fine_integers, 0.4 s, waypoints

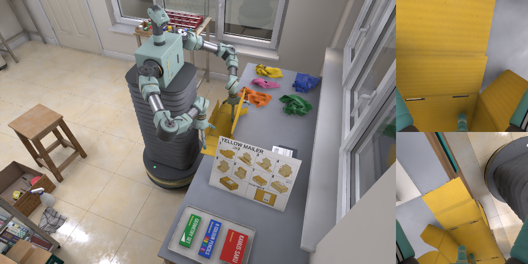R 364 -244 864, 3 -14 -99, -54 83 -14, 142, tips 0 -109 127, 96 55 129, -96 55 129. L 466 168 756, 14 11 -98, 79 58 18, 142, tips 0 109 127, 95 -55 129, -95 -55 129. Base. Camera 752 -1171 2036, -27 61 -75, 93 37 -3
36378,-24360,86391,8890,-29976,2275,14210,0,-10900,12739,9579,5508,12866,-9600,5510,12879,46618,16762,75566,13826,27230,2426,14210,0,10860,12717,9547,-5480,12862,-9549,-5460,12867,0,0,0

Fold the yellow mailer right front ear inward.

33835,-30433,81313,8698,-29078,4283,14210,0,-10951,12701,9486,5443,12920,-9533,5450,12914,46400,17083,74418,13841,27172,3036,14210,0,10910,12748,8574,-5400,13438,-8627,-5543,13400,2,-2,0
